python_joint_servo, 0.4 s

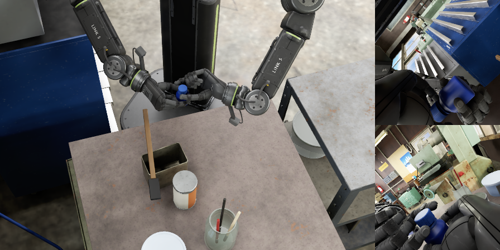R joints 53 -9 -106 40 17 31 126, 433 259 308, -53 81 -24, 84 54 -3, 13, tips 13 21 104, 13 55 105, 5 39 51, -9 37 47, -19 35 42. L joints 18 54 -50 68 -15 80 -38, 439 248 341, 69 -72 8, 72 69 0, 21, tips 13 -16 104, 13 -62 105, 5 -36 63, -9 -34 56, -18 -33 50. Torso joints 931. Camera 1146 614 1349, -50 -25 -83, -45 89 1
right.servo_j([0.920, -0.159, -1.857, 0.699, 0.304, 0.537, 2.199])
right.gripper.move(0.013)
right.move_thumb(0.013, 0.021, 0.104)
right.move_index(0.013, 0.055, 0.105)
right.move_middle(0.005, 0.039, 0.051)
right.move_ring(-0.009, 0.037, 0.047)
right.move_little(-0.019, 0.035, 0.042)
left.servo_j([0.320, 0.950, -0.868, 1.190, -0.263, 1.401, -0.670])
left.gripper.move(0.021)
left.move_thumb(0.013, -0.016, 0.104)
left.move_index(0.013, -0.062, 0.105)
left.move_middle(0.005, -0.036, 0.063)
left.move_ring(-0.009, -0.034, 0.056)
left.move_little(-0.018, -0.033, 0.050)
torso.move(0.931)

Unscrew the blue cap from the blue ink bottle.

right.servo_j([0.921, -0.162, -1.860, 0.694, 0.302, 0.541, 2.202])
right.gripper.move(0.000)
right.move_thumb(0.019, 0.067, 0.076)
right.move_index(0.022, 0.014, 0.076)
right.move_middle(0.005, 0.038, 0.053)
right.move_ring(-0.009, 0.036, 0.047)
right.move_little(-0.018, 0.035, 0.043)
left.servo_j([0.317, 0.953, -0.864, 1.203, -0.264, 1.373, -0.671])
left.gripper.move(0.011)
left.move_thumb(0.014, -0.027, 0.102)
left.move_index(0.014, -0.052, 0.103)
left.move_middle(0.005, -0.036, 0.061)
left.move_ring(-0.009, -0.033, 0.055)
left.move_little(-0.018, -0.032, 0.050)
